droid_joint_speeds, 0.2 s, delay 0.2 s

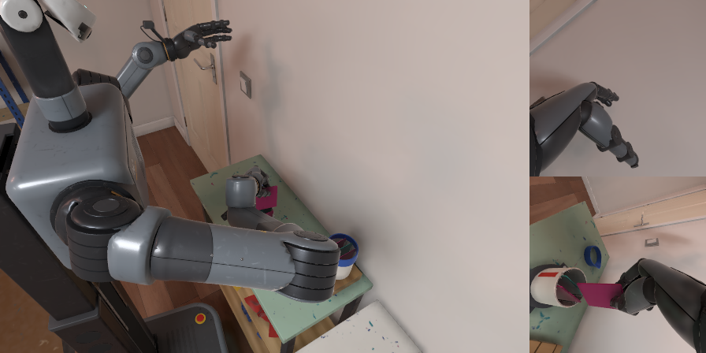R joints 76 41 -111 118 -9 -40 47, 445 100 203, 64 5 -77, -4 100 3, 0, tips 17 40 124, 24 55 125, 6 55 125, -14 43 56. L joints -31 24 54 137 -96 34 -116, 402 403 568, 83 -55 9, -55 -83 -6, 96, tips 17 13 122, 29 -106 124, 6 -107 125, -18 -107 121. Torso joints 816. Camera 209 -550 951, 24 67 -70, 95 -32 1

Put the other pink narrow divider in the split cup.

[-0.08, -0.06, 0.03, -0.12, -0.13, 0.29, -0.09, 0.99, 0.000, 0.000, 0.000, 0.000, 0.000, 0.000, 0.000, 0.000, 0.000, 0.000, 0.000, 0.000, 0.00, 0.00, 0.00, 0.01, -0.01, 0.00, 0.01, 0.00, 0.000, 0.000, 0.000, 0.000, 0.000, 0.000, 0.000, 0.000, 0.000, 0.000, 0.000, 0.000, 0.000]
